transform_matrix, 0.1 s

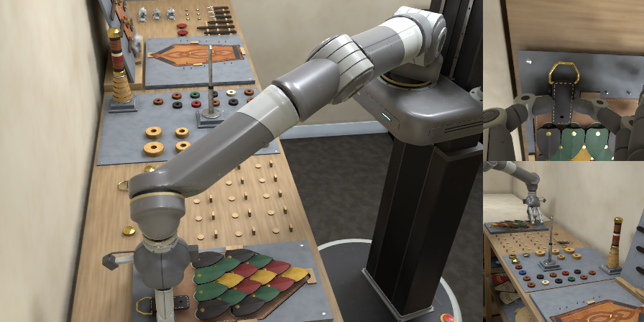R 749 276 33, 0 -6 -100, -22 -97 6, 24, tips 0 -26 158, 30 118 163, 0 22 160, -30 115 165. Base. Camera 864 953 861, -30 -75 -59, -93 36 2
matrix: 0.974 -0.225 -0.001 0.749 -0.225 -0.973 -0.057 0.276 0.012 0.056 -0.998 0.033; gripper: 0.024; thumb: 0.000 -0.026 0.158; index: 0.030 0.118 0.163; middle: 0.000 0.022 0.160; ring: -0.030 0.115 0.165
base: 0.000 0.000 0.000

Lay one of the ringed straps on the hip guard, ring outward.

matrix: 0.974 -0.225 -0.002 0.749 -0.225 -0.973 -0.057 0.277 0.011 0.056 -0.998 0.030; gripper: 0.020; thumb: 0.000 -0.024 0.157; index: 0.030 0.119 0.162; middle: 0.000 0.020 0.159
